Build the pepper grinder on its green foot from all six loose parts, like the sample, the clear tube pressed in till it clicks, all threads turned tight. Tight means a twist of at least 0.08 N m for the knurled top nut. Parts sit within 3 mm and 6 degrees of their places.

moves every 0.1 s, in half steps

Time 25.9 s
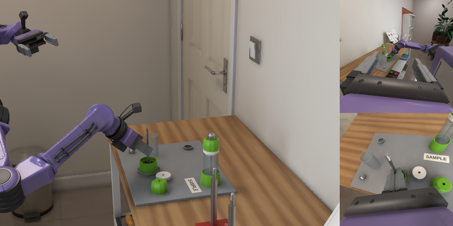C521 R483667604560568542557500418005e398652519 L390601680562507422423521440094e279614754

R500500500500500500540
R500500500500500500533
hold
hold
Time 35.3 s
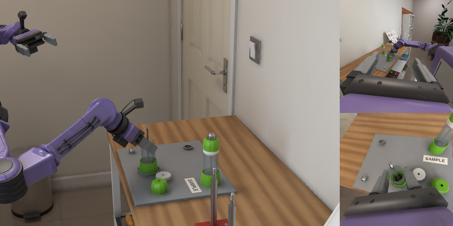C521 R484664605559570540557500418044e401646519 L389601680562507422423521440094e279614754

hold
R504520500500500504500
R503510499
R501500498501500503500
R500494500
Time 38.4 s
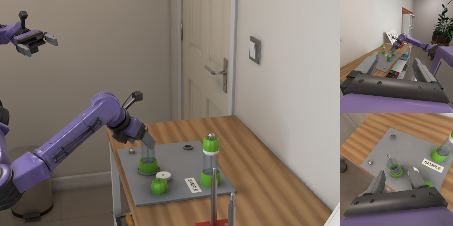C521 R481654596538572558584500446063e398647518 L390601680562507422423521440094e279614754

R555408487497408501500
R556412485497408501500
R554436484498410499500
R553472483498416499500
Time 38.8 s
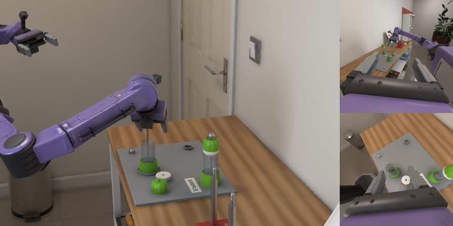C521 R489642593506574567600501491063e413627524 L390601680562507422423521440094e279614754

R541532488499436497500
R527586492501460498500
R514626496
R505642496
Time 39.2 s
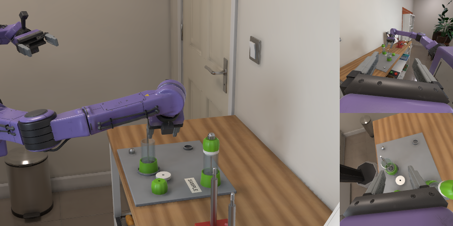C521 R494650592487574566598501519063e421618532 L390601680562507422423521440094e279614754

R502636497
R499620497
R500592500
R500566500
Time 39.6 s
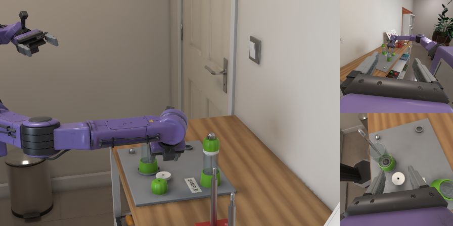C521 R494669592487574566598501519063e421623531 L390601680562507422423521440094e279614754

R500538500
hold
hold
hold
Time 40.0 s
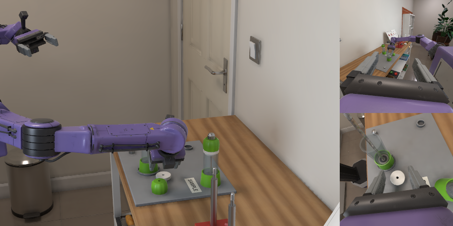C521 R494673592487574566598500519063e422623531 L390601680562507422423521440094e279614754

hold
R500516500
R498530499
R498538499
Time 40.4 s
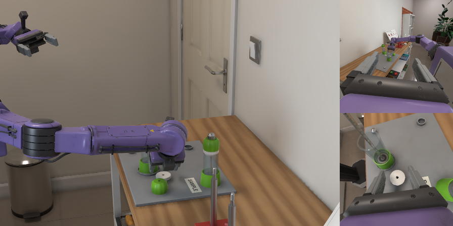C521 R494676592487574566598500519063e422624532 L390601680562507422423521440094e279614754

R498534499498500499500
R500524500
hold
hold
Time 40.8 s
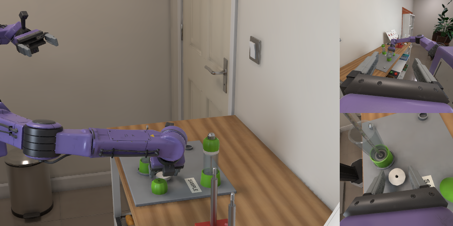C521 R494680592487575565598500519063e422624532 L390601680562507422423521440094e279614754

hold
hold
R500500500500500500460
R500498500500500500460
R500498500500500500460
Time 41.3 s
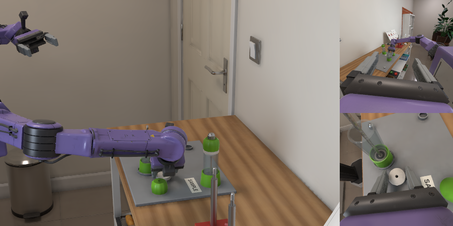C521 R494680592487575565598500519045e422624532 L390601680562507422423521440094e279614754

R500498500500500500490
R500500500500500500490
R500500500500500500490
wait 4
R500478500500504500500
R502456501500510500500
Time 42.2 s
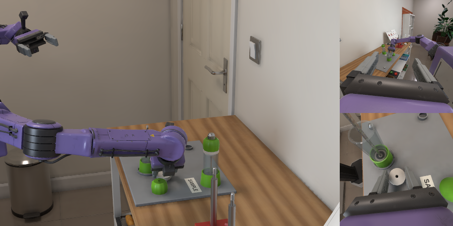C521 R494679592487575565598500519045e422624532 L390601680562507422423521440094e279614754

R504426500500522500500
R504406500500534500500
R506392501500544500500
R507386499500550500500
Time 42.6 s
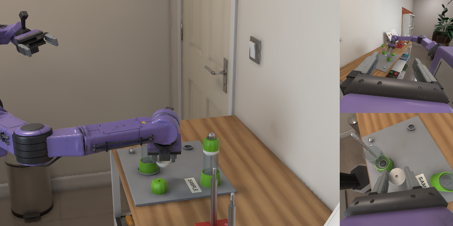C521 R495665592499575566600500502045e418625527 L390601680562507422423521440094e279614754

R507382499500554500500
R507382499502554501500
R506386501502554501500
R502394505502554501500
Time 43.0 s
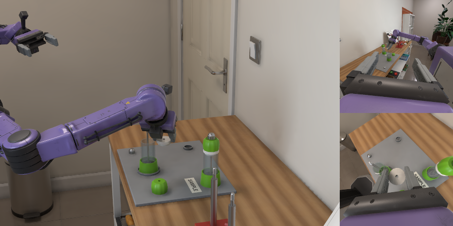C521 R496648592517575564597500474045e413628524 L390601680562507422423521440094e279614754

R491414516500554500500
R478434527500554500500
R465458542500552500500
R452480553500552500500
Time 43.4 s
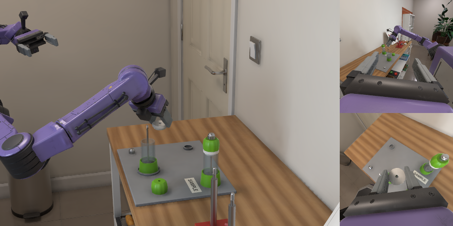C521 R493638596534575557586500449045e411630522 L390601680562507422423521440094e279614754

R448496556501546498500
R450504552501540498500
R461506542503530499500
R471506532502520501500
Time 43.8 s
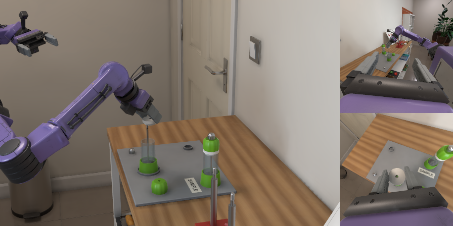C521 R486638604546574549574500432045e409633521 L390601680562507422423521440094e279614754

R482506520
R490504510499506502500
hold
hold
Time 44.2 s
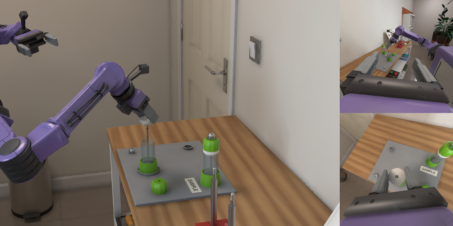C521 R485639605547575547571500429045e409633521 L390601680562507422423521440094e279614754

hold
R500500500
hold
R500508500
R500516500
R500528500
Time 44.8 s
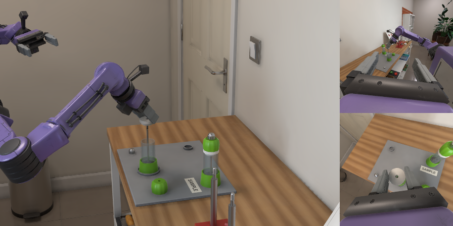C521 R485640605547575547571500429045e409633521 L390601680562507422423521440094e279614754

R500538500
R500552500
R500562500
R498564499
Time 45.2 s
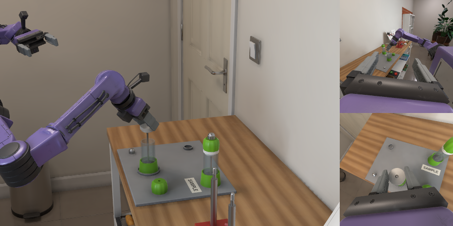C521 R485646605547575547571500429045e408635520 L390601680562507422423521440094e279614754

R498556499
R499544502
R500532500
R500520500
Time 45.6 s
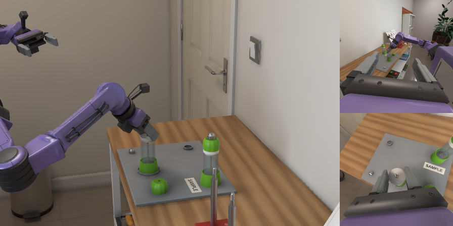C521 R485654605547575547571500429045e406638520 L390601680562507422423521440094e279614754

R500512500
hold
hold
hold
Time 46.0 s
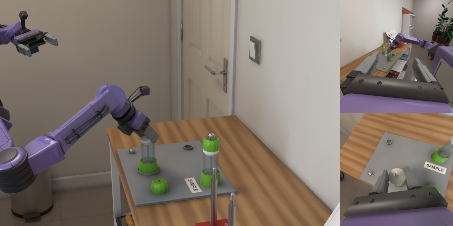C521 R485655605547575547571500429045e405639519 L390601680562507422423521440094e279614754

R500502500500500500515
hold
R500500500
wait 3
R485494485501506498503
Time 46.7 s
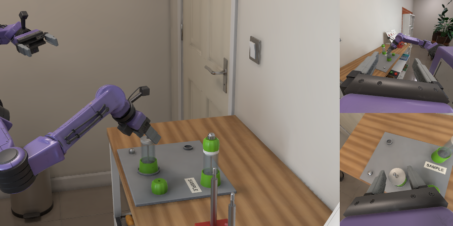C521 R485656605547575547571500429060e405639519 L390601680562507422423521440094e279614754

R474490465501512498508
R464490429502522497500
R462496399502532497500
R485514375502538497500
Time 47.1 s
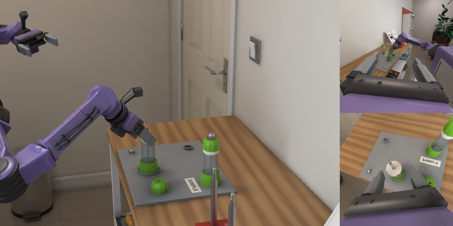C521 R480654598552573544565500424068e398646517 L390601680562507422423521440094e279614754

R510534366502540497500
R540554371502540497500
R560566384502540497500
R567568416502536497500
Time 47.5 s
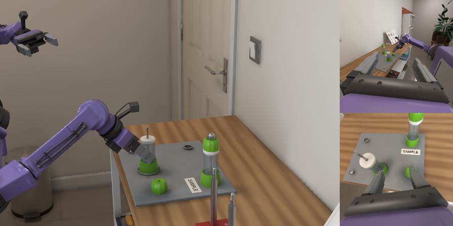C521 R483660579561572533548500412068e387655516 L390601680562507422423521440094e279614754

R568566448502532497500
R557554476502524497500
R544540495501516498500
R527524501
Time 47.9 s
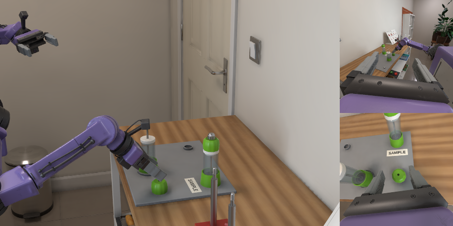C521 R493669572566571525535500406068e388656517 L390601680562507422423521440094e279614754

hold
R504504500498502499500
hold
hold
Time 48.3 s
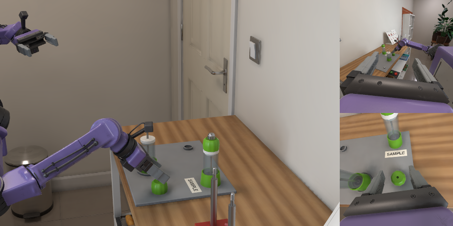C521 R494671572567570523533500406068e389655517 L390601680562507422423521440094e279614754

hold
R499514502
R499528502
R499544502
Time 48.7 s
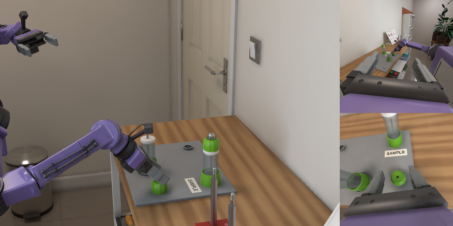C521 R494673573567570523533500406068e389655517 L390601680562507422423521440094e279614754

R500552500
R500546500
R500538500
R500524500
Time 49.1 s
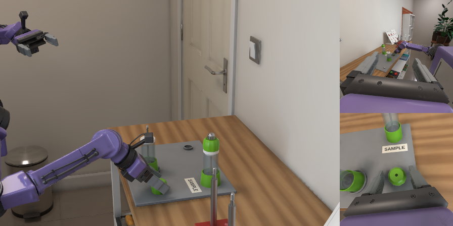C521 R494679573567570523533500406068e387657517 L390601680562507422423521440094e279614754

hold
hold
hold
R500500500502502501460
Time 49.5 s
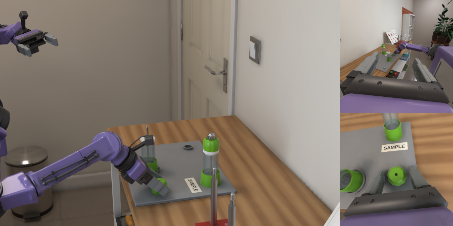C521 R494681573567570523533500406065e387657517 L390601680562507422423521440094e279614754

R500500500502502501460
R500500500500500500460
R500500500500500500490
R500500500500500500490
R500500500500500500490
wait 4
R500478500
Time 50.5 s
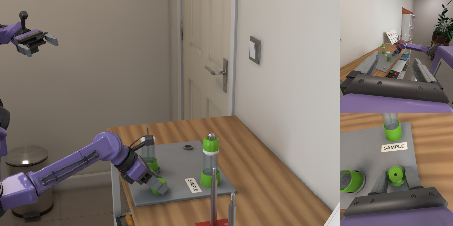C521 R494681573567570523533500405047e387658517 L390601680562507422423521440094e279614754

R500450500
R500410500500498500500
R498380503
R496360516500496500500
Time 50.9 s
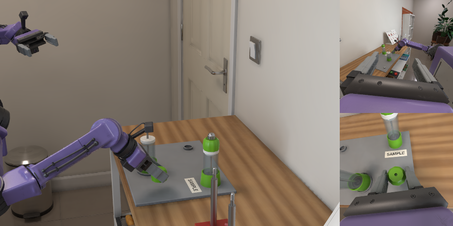C521 R494668573567571524533500406047e389655517 L390601680562507422423521440094e279614754

R490356535500496500500
R479368566500494500500
R471386594
R465406616500494500500
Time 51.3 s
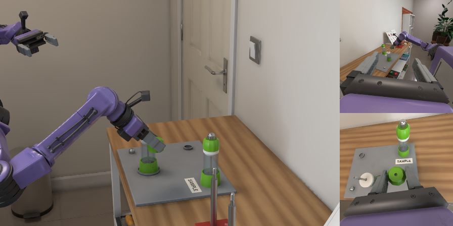C521 R492649582566571525535500406047e397647517 L390601680562507422423521440094e279614754

R463420624
R464438619
R467456605500496500500
R475478578
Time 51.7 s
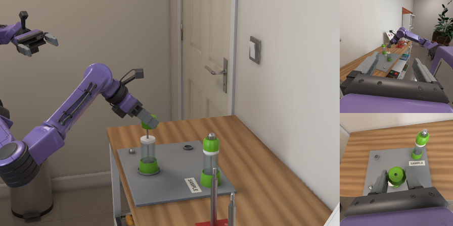C521 R486639600566571526537500407047e407635520 L390601680562507422423521440094e279614754

R484498550
R492506527
hold
hold
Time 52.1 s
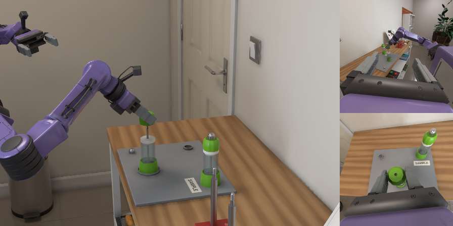C521 R485640604566571527538500407047e410631522 L390601680562507422423521440094e279614754

hold
hold
R500508500
R501516498500498500500
R501528498
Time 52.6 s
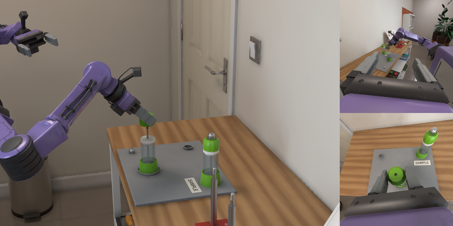C521 R485641604565571527538500408047e410632522 L390601680562507422423521440094e279614754

R500538500
R498548499
R498556499
R498552499
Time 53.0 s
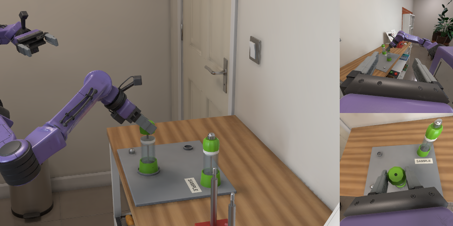C521 R485648604565571527539500408047e408634521 L390601680562507422423521440094e279614754

R500542500
hold
R500514500
hold
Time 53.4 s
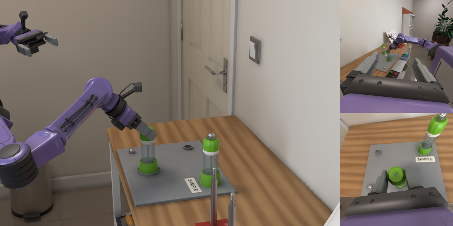C521 R485652604565571527539500408047e407636520 L390601680562507422423521440094e279614754

hold
hold
R500500500500500500518
hold
hold
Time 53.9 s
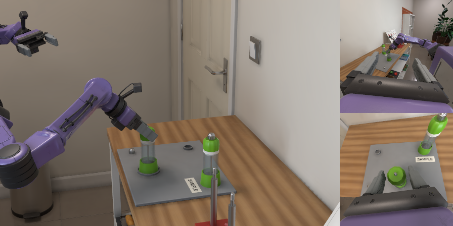C521 R485652604565571527539500408065e407636520 L390601680562507422423521440094e279614754

R500500500
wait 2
R482486495495494504500
R463470489491484509500
R434448491479468518500
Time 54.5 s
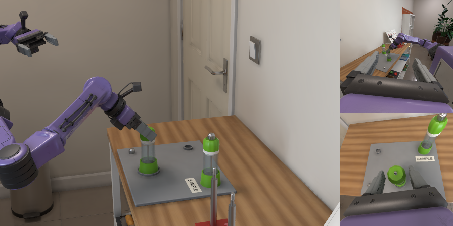C521 R483651604564572528541499409065e407636520 L390601680562507422423521440094e279614754

R416436504470454525500
R417448546463446530500
R432470590459442532497
R452498627458442534500
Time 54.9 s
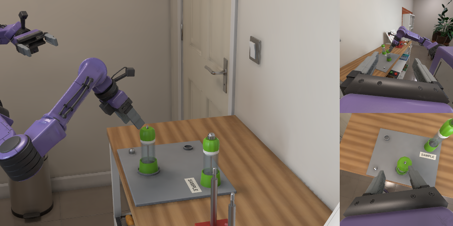C521 R472643607547584528562492422062e412629523 L390601679562507422423521440094e279614754

R467524642458442534491
R477560632461442533500
R483594609461442533492
R489622581464444532500
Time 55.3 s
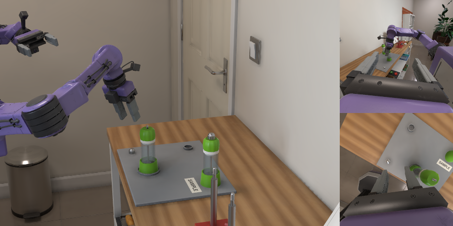C521 R468649627524595519584490446045e425609539 L390601680562507422423521440094e279614754

R494638556466446529497e559486604
R498636540469452526500e551506590
R498622529474460522500
R498594520481470517500
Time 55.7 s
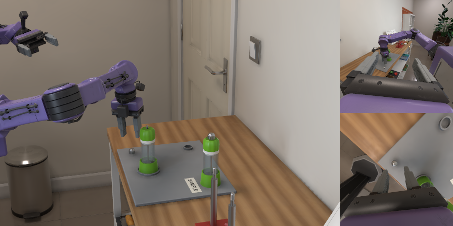C521 R467669635506600506596496471042e433608554 L390601680562507422423521440094e279614754

R499566513487478511500
R499540506
hold
R499508502499498502500
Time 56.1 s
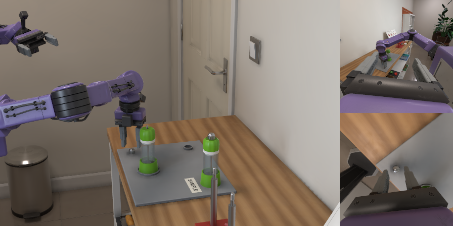C521 R467677637500600500598500480042e436609559 L390601680562507422423521440094e279614754

hold
hold
hold
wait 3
R500512500
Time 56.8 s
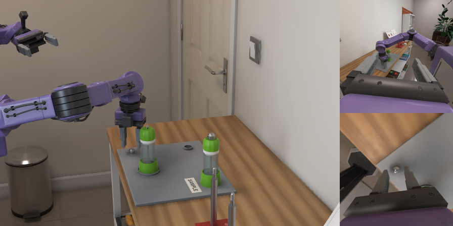C521 R467678637500600500598500480042e436609560 L390601680562507422423521440094e279614754

R500526500
R500534500
R500532500
hold
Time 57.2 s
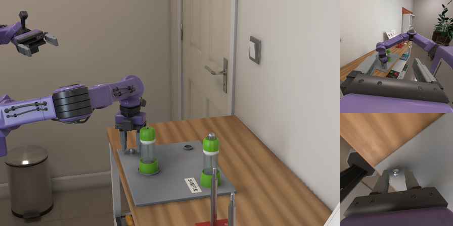C521 R467682637500600500598500480042e437610560 L390601680562507422423521440094e279614754

R500512500
hold
hold
hold
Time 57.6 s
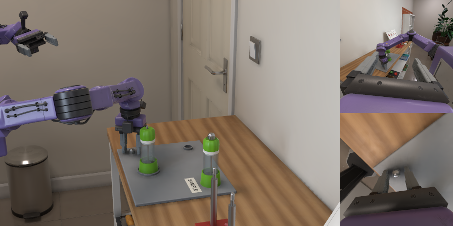C521 R467683637500600500598500480042e437611560 L390601680562507422423521440094e279614754

R500500500500500500460
R500500500500500500460
R500500500500500500478
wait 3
R502482497500494500500
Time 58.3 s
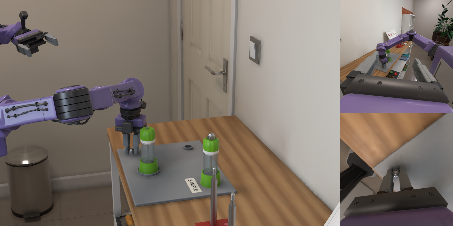C521 R467683637500600500598500480021e437611560 L390601680562507422423521440094e279614754

R505464491500486500500
R511438476500468500500
R518422460500448500500
R524410445500432500500
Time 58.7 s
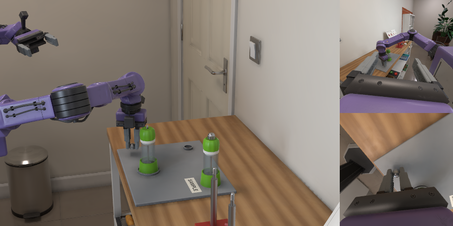C521 R468676634500600500600500492021e435609558 L390601680562507422423521440094e279614754

R529404436500420500500
R531400432500416500500
R532398431500414500500
R532396431498414499500
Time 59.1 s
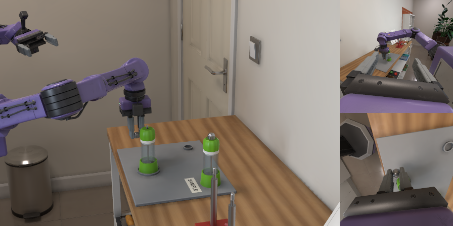C521 R473662625500600501594500533021e431604552 L390601680562507422423521440094e279614754

R532396431498412499500
R532396431497412501500
R532398431497412501500
R531404432497412501500
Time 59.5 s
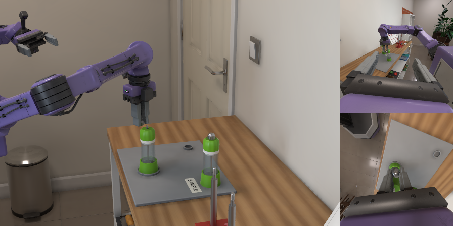C521 R477646614500600501570500571021e427600548 L390601680562507422423521440094e279614754

R530414437500412500500
R526442446500414500500
R521472454500418500500
R515506469498426499500
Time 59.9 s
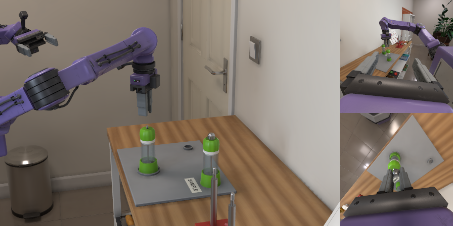C521 R481636606500600501533499594021e424596547 L390601680562507422423521440094e279614754

R509530480498436499500
R505540491498452499500
R502538497500466500500
R500526500500480500500
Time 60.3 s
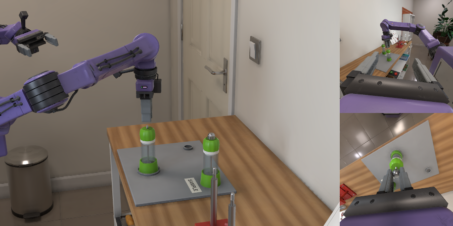C521 R483641603500600500504500600021e424598545 L390601680562507422423521440094e279614754

hold
hold
hold
hold
R500504500500506500500
